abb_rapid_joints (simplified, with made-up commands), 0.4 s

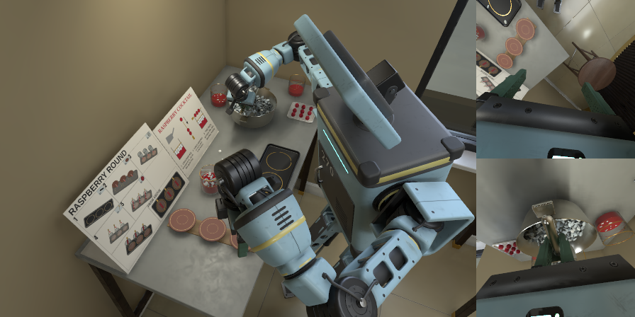R joints 92 97 -97 121 -113 101 -33, 231 -578 980, -28 -42 -86, 84 -54 -1, 15. L joints 115 35 -70 95 104 -116 65, 440 180 1248, 0 0 -100, 1 100 0, 110. Torso joints 499. Base. Camera 542 608 1970, -16 -66 -74, -98 22 1
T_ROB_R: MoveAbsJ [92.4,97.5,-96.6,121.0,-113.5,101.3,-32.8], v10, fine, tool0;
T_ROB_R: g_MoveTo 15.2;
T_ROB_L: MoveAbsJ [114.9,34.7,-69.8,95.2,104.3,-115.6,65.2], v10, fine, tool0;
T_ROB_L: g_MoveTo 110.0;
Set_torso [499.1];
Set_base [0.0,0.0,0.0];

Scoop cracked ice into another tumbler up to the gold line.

T_ROB_R: MoveAbsJ [90.7,98.7,-95.1,122.7,-120.7,96.8,-47.7], v80, fine, tool0;
T_ROB_R: g_MoveTo 0.0;
T_ROB_L: MoveAbsJ [114.8,34.7,-69.8,95.2,104.3,-115.6,65.1], v10, fine, tool0;
Set_base [-0.1,0.0,0.0];
